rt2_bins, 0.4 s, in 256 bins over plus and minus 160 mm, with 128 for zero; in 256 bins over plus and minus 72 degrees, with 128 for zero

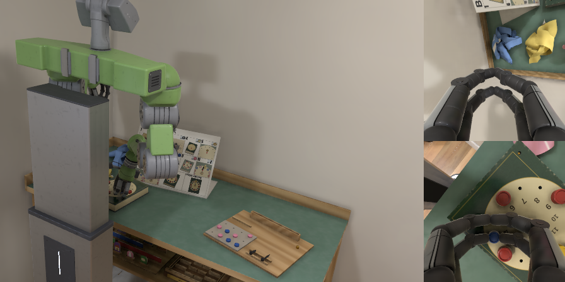R 305 145 845, -21 26 -94, 76 65 1, 0, tips 18 -11 126, 18 2 124, -18 14 129, -18 -16 129. L 529 426 1190, 52 1 -85, -84 17 -51, 0, tips 19 4 146, 18 -5 145, -18 -5 146, -18 4 146. Base. Camera -1028 -926 1816, 84 40 -37, 46 -88 9

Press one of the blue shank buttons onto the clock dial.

0 128 128 132 128 128 128 218 128 118 132 128 144 134 128 146 136 128 110 136 129 128 128 128 128 128 255 128 128 128 128 128 128 128 128 128 128 128 128 128 128 128
